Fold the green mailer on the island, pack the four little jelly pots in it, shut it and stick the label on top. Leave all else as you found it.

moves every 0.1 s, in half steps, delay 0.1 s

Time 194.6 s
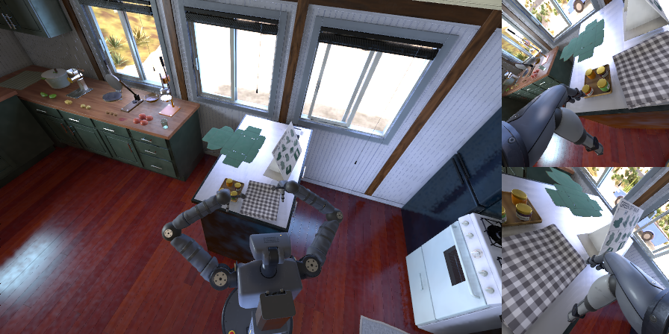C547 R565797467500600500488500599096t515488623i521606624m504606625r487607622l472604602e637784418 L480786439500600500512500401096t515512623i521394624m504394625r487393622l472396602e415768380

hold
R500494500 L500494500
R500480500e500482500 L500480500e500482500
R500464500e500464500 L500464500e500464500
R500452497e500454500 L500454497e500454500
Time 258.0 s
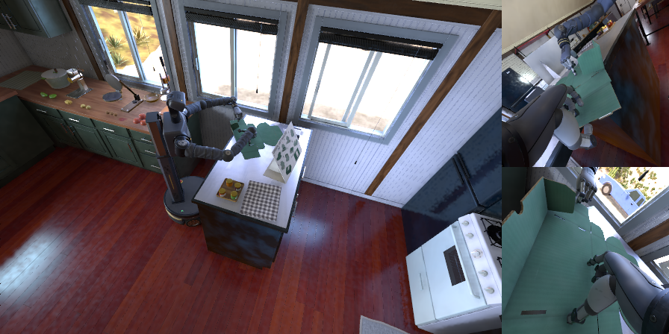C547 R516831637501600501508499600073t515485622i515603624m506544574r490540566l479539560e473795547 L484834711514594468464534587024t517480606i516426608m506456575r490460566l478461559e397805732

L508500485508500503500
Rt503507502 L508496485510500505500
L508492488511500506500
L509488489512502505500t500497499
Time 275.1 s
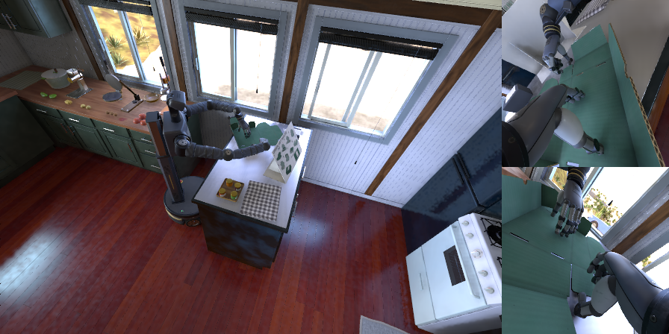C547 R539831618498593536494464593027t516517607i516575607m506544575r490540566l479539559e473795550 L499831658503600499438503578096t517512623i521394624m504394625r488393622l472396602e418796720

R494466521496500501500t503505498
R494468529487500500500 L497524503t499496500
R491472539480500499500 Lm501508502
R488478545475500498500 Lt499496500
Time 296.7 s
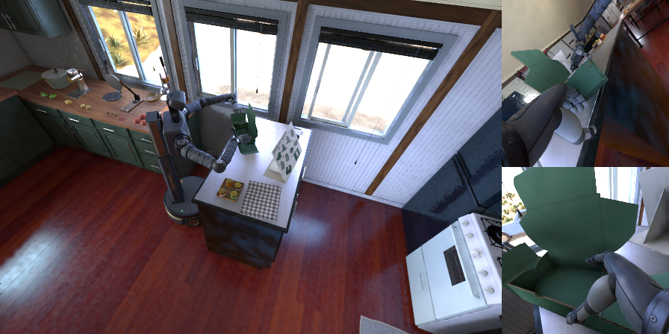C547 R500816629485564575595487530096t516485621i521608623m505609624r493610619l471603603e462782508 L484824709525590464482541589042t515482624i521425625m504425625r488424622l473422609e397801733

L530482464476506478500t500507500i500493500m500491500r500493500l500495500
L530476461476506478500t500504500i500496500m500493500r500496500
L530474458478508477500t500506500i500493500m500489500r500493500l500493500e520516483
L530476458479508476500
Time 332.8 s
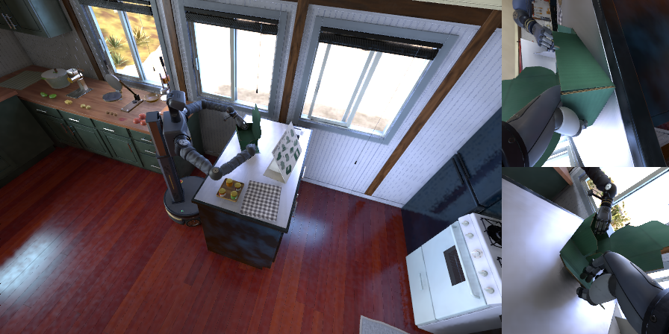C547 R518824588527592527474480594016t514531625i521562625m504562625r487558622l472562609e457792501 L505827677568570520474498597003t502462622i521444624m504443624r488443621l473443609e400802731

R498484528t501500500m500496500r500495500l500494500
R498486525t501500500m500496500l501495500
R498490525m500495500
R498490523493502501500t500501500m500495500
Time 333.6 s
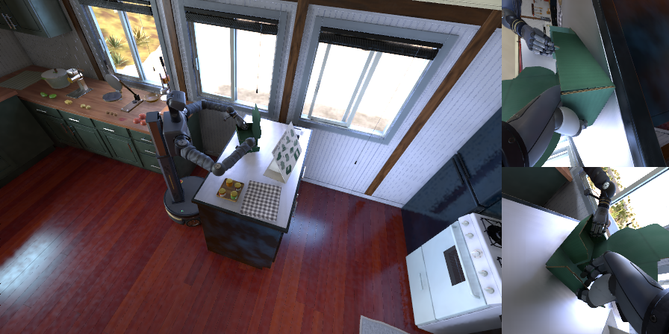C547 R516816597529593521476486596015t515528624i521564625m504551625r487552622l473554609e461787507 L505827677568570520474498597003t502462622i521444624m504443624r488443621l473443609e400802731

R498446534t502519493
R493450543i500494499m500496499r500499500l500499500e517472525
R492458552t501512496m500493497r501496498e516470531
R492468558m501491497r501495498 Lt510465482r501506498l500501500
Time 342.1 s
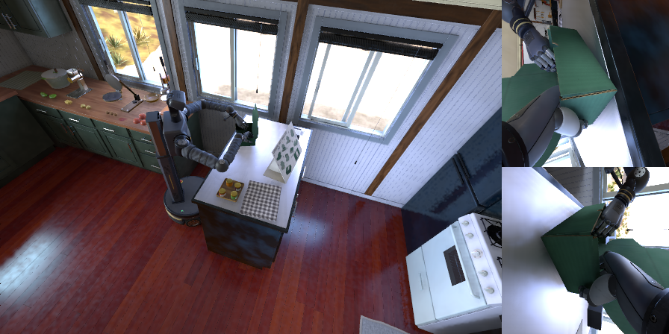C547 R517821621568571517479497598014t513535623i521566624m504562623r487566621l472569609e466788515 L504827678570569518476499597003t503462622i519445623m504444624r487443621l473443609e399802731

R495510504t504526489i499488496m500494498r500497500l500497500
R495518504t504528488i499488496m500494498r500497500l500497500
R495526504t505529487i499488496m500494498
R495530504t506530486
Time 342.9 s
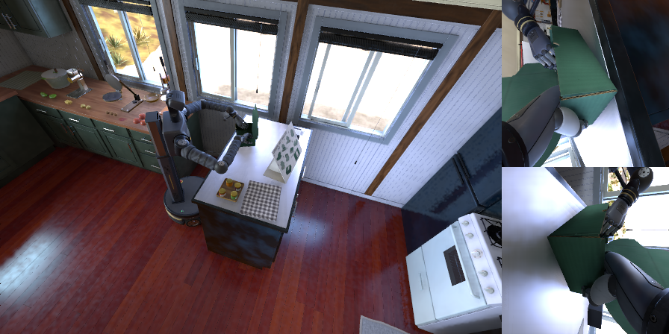C547 R516824620570569518479495598006t507538621i520560623m503559623r487562621l472564609e465791514 L504827678570569519476498597003t503463622i519445623m504444624r487443621l473443609e400802731

R499536511 L503520500
R499530511t513531485
hold
hold
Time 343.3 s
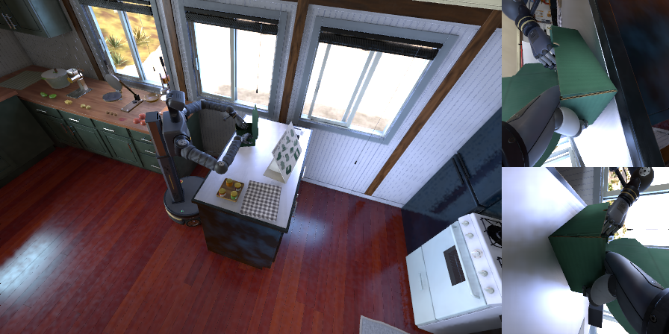C547 R516824620570570518480495598005t506539621i520559623m504559623r487562621l472564609e465791514 L504827678569569519476498597003t503463622i519445623m504444624r487443621l473443609e399802731

R485518507497504505500t507517494i500495498m500497499
R474506504498508507500t501500500i500500501m500499500
R479496503497506505500t500498500i500501500m500501500r500502500l500502500 L504520499
R489486502t511503501i501505502m500502502r500498500l500497500
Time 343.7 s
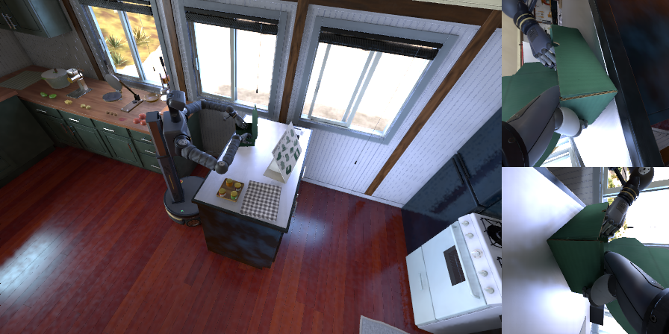C547 R514824621569571515484495599010t504535622i520560623m504559623r487562621l472564609e465792514 L504827678570569518476499597003t503462622i519445623m504443624r487442622l473442609e399802732

R494482500t513522494i501496499m500499500 Lt517463481m500508496r501506498l501503499
R497484497t512537484i500486495m500494498 L504520499
R499490498501500502500t507540480i500481493m501492496
R495496504m501492497r500499500 Lt516462481r501505498l499501500
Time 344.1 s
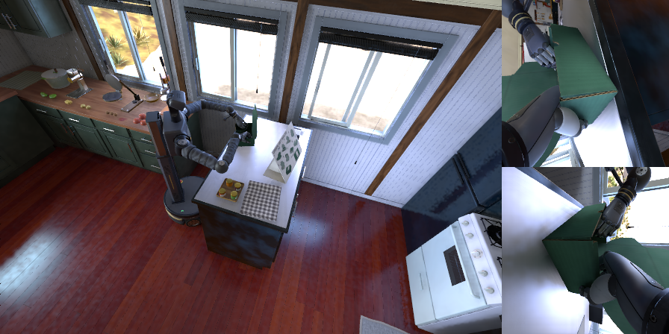C547 R513821620569572513484497599009t511537623i521561624m504560624r487560621l472562609e465790514 L504827678570569517477500597003t503462622i519445623m504443624r488442621l473442609e399802731

R494504505t506535482m501491497
R492512507 L504520499
R494522505m500492496
R494528505t506535481
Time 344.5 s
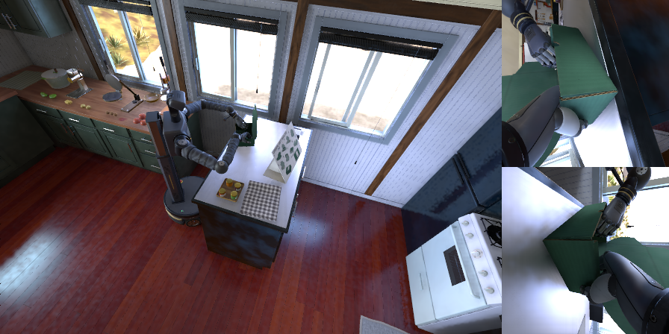C547 R513822620569571513485496599007t510538623i522560624m505559624r487560621l472561609e465791514 L504827678570569517477500597003t503462622i519445623m504443624r488442621l473441609e399802732

R495534507
R495544507t511535482
R495550510 L504520499
R495554510
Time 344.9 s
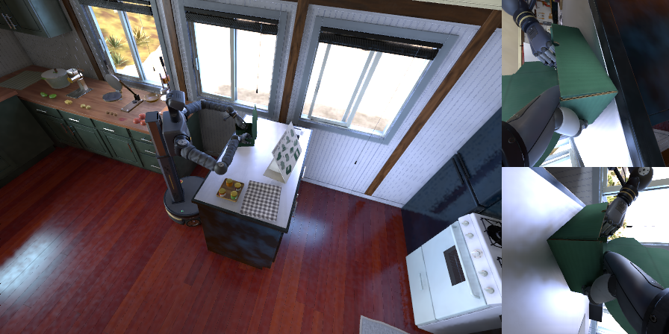C547 R513823619571569514485495599003t507539622i521557623m504558623r487560621l472561609e464793513 L504827678570569517477499597003t503462622i519445623m504443624r488442621l473441609e399802731

R495546510e502504506 L506520500
R498534510 L506520500
R498532510
hold
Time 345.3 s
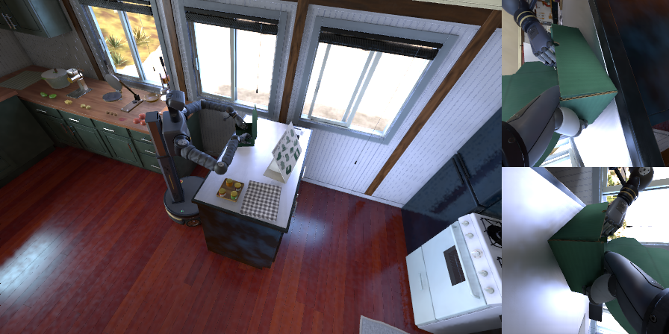C547 R513824620571569514486495599003t506539622i521557623m504558623r487560621l472561609e464792513 L504827678570569517477499597003t503462622i519445623m504443624r488442621l473441609e399802731

hold
R486544512490506506500t512527487i499492497m500496498
R479552513487514506500t511523490i499495498m500497499 L506520500
R481558511490510506500t512519493i500497499m500498500
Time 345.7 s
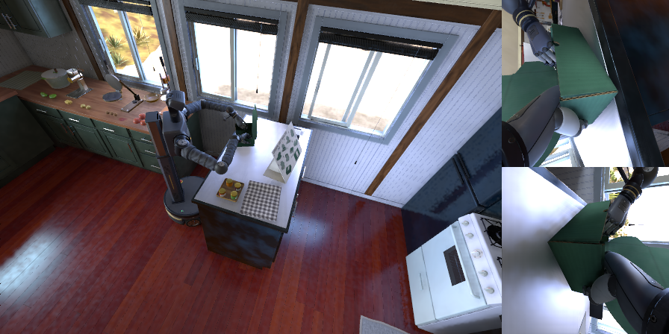C547 R512824620571569509490498599004t503539621i521557623m504558623r487560621l472561609e465792514 L504827678570569517477499597003t503462622i519445623m504443624r488442621l473441609e399802731

R487556509t516518495i500499500m500499500
R490558506t518516496
R492560507t518516497i500501501
R494558505t518516497m500501500
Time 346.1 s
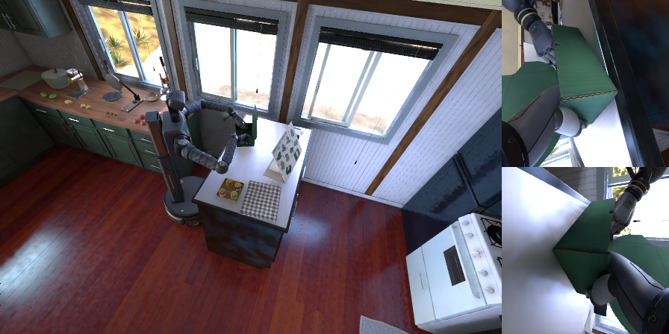C547 R511827620570571505494499600006t498536621i520556623m504557623r487560621l472561609e465794516 L504827678570569517477499597003t503462622i519445623m504443624r488441621l473441609e399802731

Rt518516497i500502500
R497542503t517516497i500501500
R497536503i500501500
R497534503496498495500t517516497
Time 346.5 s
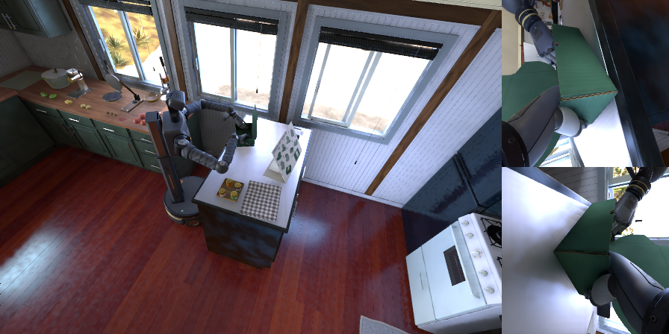C547 R510828620568573505493500600009t499534622i520558623m504558623r487560621l472561609e466794517 L504827678570569517477499597003t503462622i519445623m504443624r488441621l473441609e399802731

Rt516515497
Ri500501500
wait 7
R496532501t515518496i500498500m500499500
Rt515527491i500494498m500497499
R497530503t515528490i500493498
Rt515529490i500494498m500497499r500498500l500498500
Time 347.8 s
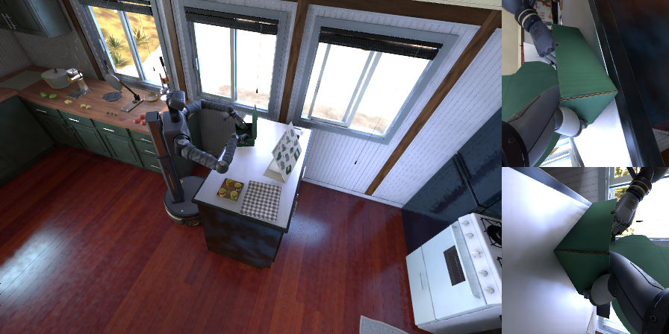C547 R511828620568573505493500600007t502535622i520557623m504557623r487560621l472561609e466793517 L504827678570569517477499597003t503462622i519445623m504443624r488442621l473441609e399802731

R495534504
R495536504
R495540504t515528489
R495542504
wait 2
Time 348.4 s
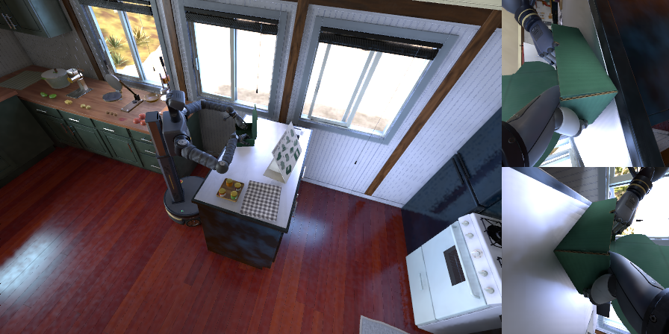C547 R511828620568573504494500600005t502536622i521555622m504556623r487558621l472559609e466794517 L504827678570569517477499597003t503462622i519445623m504443624r488442621l473441609e399802731

R495552504t515526491i500497499 Lt517462481r500505498l500503499
R495562504t515525491i500498499
R496568501t515524492
R496574501i500499500m501499500
R508506503498500501500t516524492 L508506503498500501500
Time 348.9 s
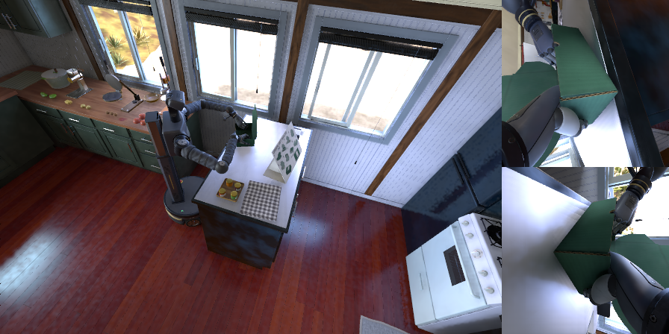C547 R510828620568573505494499600005t501535622i521555622m504556623r487558621l472559609e466794517 L504827678570569517477499597003t503462622i519445623m504443624r488442621l473442609e399802731

R510506502500500500500
Rt515522493
Rt511521493r500497499
hold
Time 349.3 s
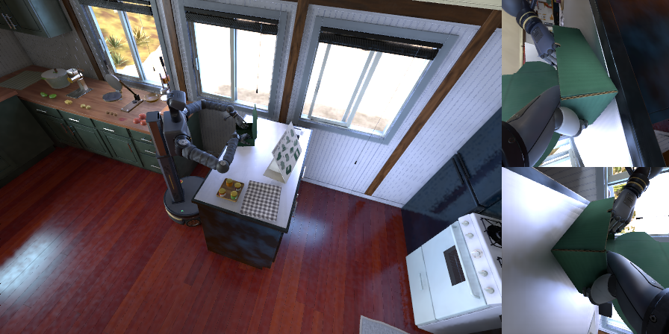C547 R512827621567575504494499600005t504537622i521556623m505557624r487558621l472559609e466793517 L505827679570570516477500597003t503462623i519445623m504443624r488442621l473442609e399802732

R498506501t511524491i499495498m500496498 L502502496501498502500t516464482i501511495m501507497r500504499l500502500
R498494501t511525490i499494498r501497499 L502490496t516467485i501510496r500503499
R498480501t510527490i500493497m500494498l500499500 L502476496t515468486m500506498
R496468501 L500468497t515469487i500509497
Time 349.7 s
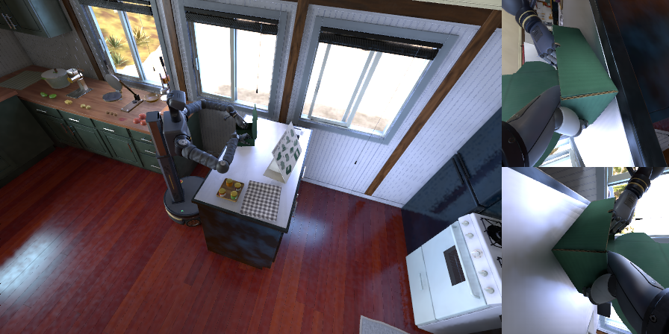C547 R512827621567574504494499600005t504537623i520556623m505557624r487558621l472559609e466793517 L505826679570570517477499597003t504462623i521445623m505443624r488441621l473441609e399801732

R494464500 L499466496t514470487i499508497
R496464501t509526489 L499466496
R498472501t508526489 L499474496t514471488
hold
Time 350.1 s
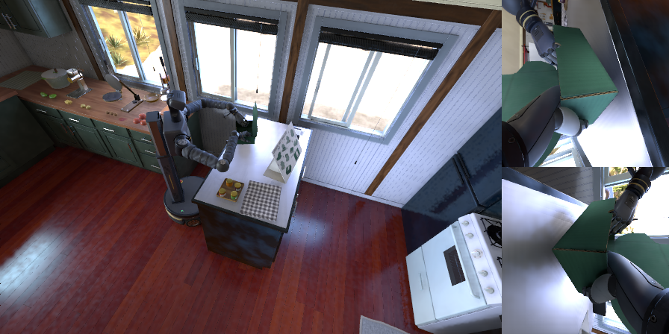C547 R512820621567574505494499600004t504537623i521556623m505557624r488558621l473559609e466790517 L505819679570570517477499597003t504462623i520445623m504443624r487441621l474441609e400799732

R496496501 Lm500505498
hold
hold
Rt507526489 L500502497 B500500497
B500500487
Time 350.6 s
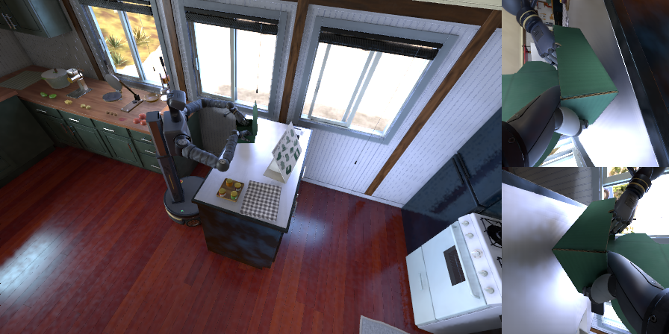C547 R512818621567574505494499600004t504538623i521556623m505557624r488558621l473559609e467789517 L505817679570570517477499597003t504462623i520445623m504443624r487441621l474441609e400798732

B500500472
R497500497t506526490m500494497 L501502492 B500500457
B500500446
R497500497 L501500492t513472489i500507497l499502500 B500500437
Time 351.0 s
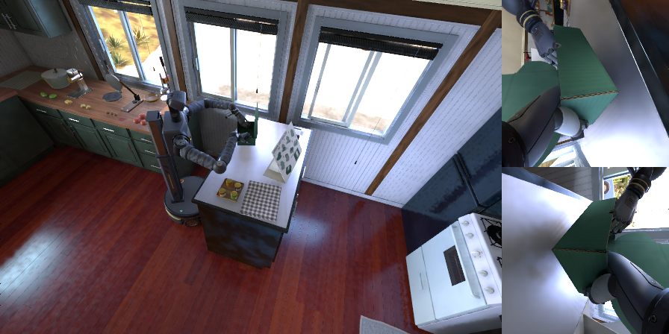C547 R513818610568574499502499600004t504538623i521556623m505557624r488558621l473559609e460789510 L510817668571569511485500599003t504462623i520445623m504443624r487441621l474441609e410798728

R496500498 L499500493 B500500431
B500500428
Rt505526489i499493498 B500500430
L499502496 B500500435
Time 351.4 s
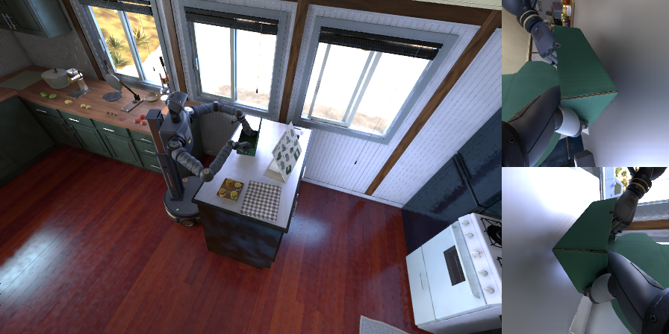C547 R511818578566574486522499598004t503537623i521556623m505557624r488558621l473559609e439789491 L521817635572570497505499600003t504463623i520445623m504443624r487441621l473441610e435798715

R497498503 B500500443
B500500453
R497498505 B500500466
L498502501 B500500481
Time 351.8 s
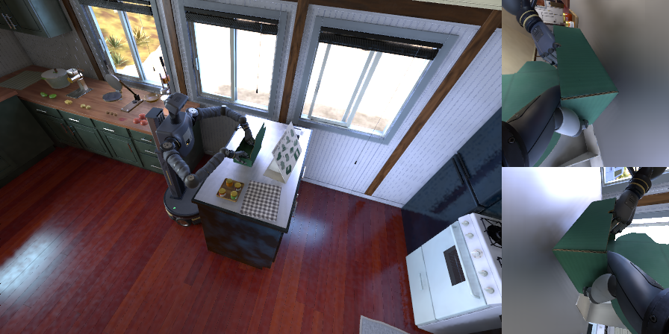C547 R505818551562574474539499592004t503538623i521556623m505557624r488558621l473559609e418789479 L524817606570569484523499597003t504463623i520445623m504443624r487441621l473441610e454798700

R498498507t504525489
R499498508 L498502504
L498502501m501506497l498503499
hold
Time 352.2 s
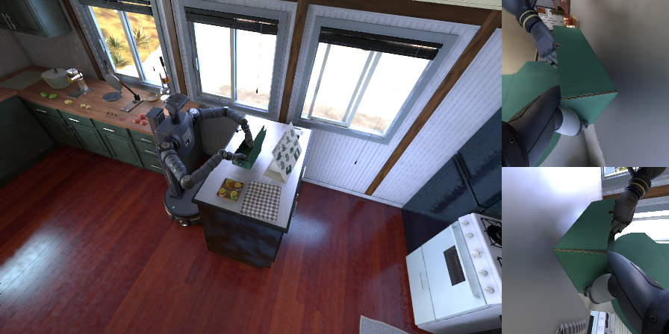C547 R503818547561574472542499591004t502537623i521556623m505557624r488558622l473559609e414789477 L524817601570569482526499597003t504463623i520445623m504443624r487441621l473441610e457798697

hold
R504498489500494500500 L494504487501492502500
R513498475499488498500 L492506478501486502500
R517504464499484498500t503525490 L488510468501482502500
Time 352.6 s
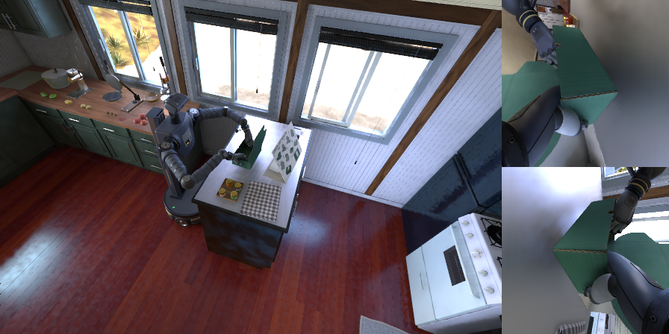C547 R504818546562574473541499591004t502537623i521556623m505557624r488558622l473559609e414789477 L524818601570570483524499597003t504463623i520445623m505443624r488441621l473442609e457798697

R520512459500482500500 L489514462501482502500
R520516462500482500500 L488518465500482500500
R516520470499484498500 L491522471500484500500l500502500
R507524486m500494497 L493526482501490502500
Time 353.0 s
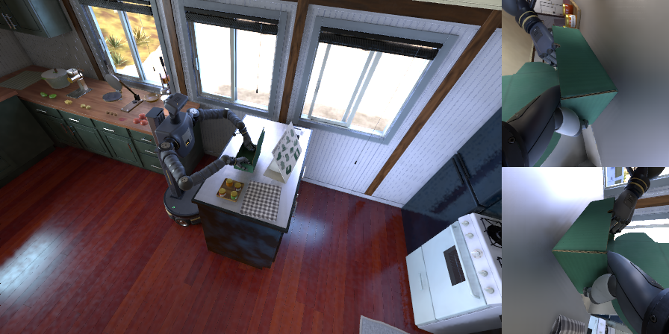C547 R508820538564574481530499596004t502537623i521556623m505557624r488558622l472559609e411789474 L522820594571569491513500599003t504463623i520445623m505443624r488442621l473442609e460800693

R500526497 L496526493
R497522503500498500500 L497524497
R496516501t502520493i500495498m500495498 L499520498501500502500t509478493i500506498m500504499r501502500
R493508492498496494500t501507498i500498499m500498499r500499500 L501510510501514502500t503492498i500502499m500501499r500501500l500501500
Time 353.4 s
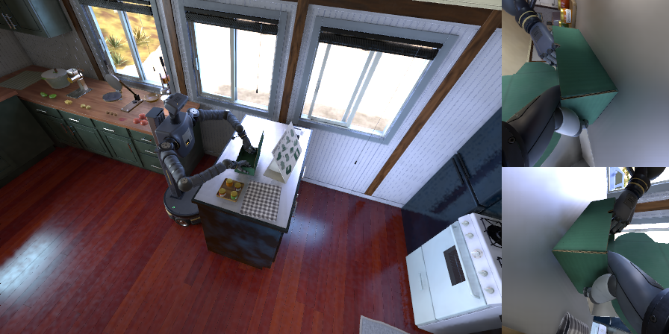C547 R510825536565574483526499597004t502537623i521556623m504557624r488558621l472559609e410791474 L521826593572570493510500600003t504463623i520445623m505443624r488442621l473442610e460803691

R491502484496494490500t500499500i500501500m500501500r500501500l500501500 L504502520501526504500t500501500i500499500m500499500r500499500l500499500
R494498484499492493500t500498500i500502500m500502500r500502500l500503500 L507498518498520504500t500502500i500499500m500498500r500498500l500497500
R500498487502494496500t499496500i500502500m500502500r500503499l500504500 L506502510495510504500t500504500i500499499m500498499r500497499
R502502490506494498500t499495500i500502500m500503500r500504500l500505500 L505504506494506502500t500505500i500499499m500497499r500496500l500496500
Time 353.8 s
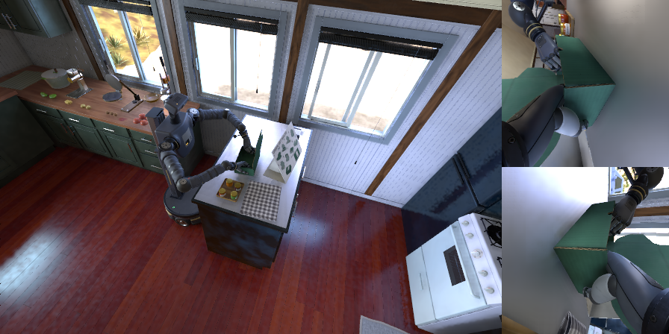C547 R509826535569571485522499598008t502536623i521559624m504559625r488559622l473560609e408792473 L521826594569571483523501597008t504463623i521440625m505440625r488440622l474440610e459801693

R498496494509492498500t506489501i500511501m500510500r500509500l500509500 L503496503494506502500t505511501i500490500m500491500r500491500l500489500
R483464499508490501500t509491501i500512501m500509500l500508500 L491464505492508507500t508510501i500488501r500493500l499490500
R467430502511490504500t510497501i500506501m500503500r500503500l500503500 L480428507492510509500t508505501i500492501m499497501r500497500l499495499
R456414501511494509500t507492500i500509500m500507500r500508500l500508500e477464483 L466412513495508512500t506509501i500490501m499492501r500492500l499491499
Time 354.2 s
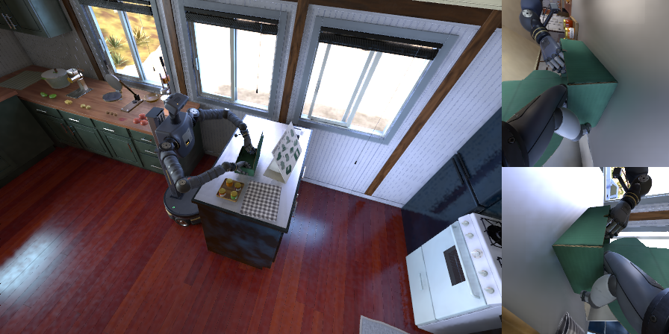C547 R508823535570571491517495598027t507526624i521569625m504568625r488567622l473569609e406792472 L521823594566572477527505596026t508473624i521432624m505432624r488432621l474431610e458801694

R449418493509496513500t504491500i500508500m500508500r500509500l500510500e478458484 L461416523497506515500t504509500r500492500l499491500
R449424478509496516500t502492500i500505500 L467426542500504518500i500496500m500493500r500493500e489462528
R453436458510496518500 L480438560500502521500e483462533
R464452434510498518500 L499452575499502520500e482476528
